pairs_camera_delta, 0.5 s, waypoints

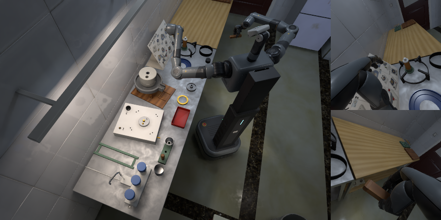R 686 -725 1926, 2 59 81, -18 -79 59, 18, tips 17 29 123, 25 64 125, 6 64 124, -14 42 56. L 81 -634 1753, 16 46 87, 7 88 -48, 96, tips 17 34 108, 31 -126 109, 6 -127 111, -20 -127 107. Base. Camera 2293, 0 -53 -85

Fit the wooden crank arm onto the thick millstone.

R: position x=+0 y=+0 z=+0 grip=-15 thumb thumb_x=+3 thumb_y=+22 thumb_z=-7 index index_x=-1 index_y=-13 index_z=-4 middle middle_x=+0 middle_y=-11 middle_z=-5 ring ring_x=+0 ring_y=+0 ring_z=+0 | L: position x=-1 y=+0 z=+0 thumb thumb_x=+0 thumb_y=+0 thumb_z=+0 index index_x=+0 index_y=+0 index_z=+0 middle middle_x=+0 middle_y=+0 middle_z=+0 | base forward=+3 left=+1 turn_left=+18.3
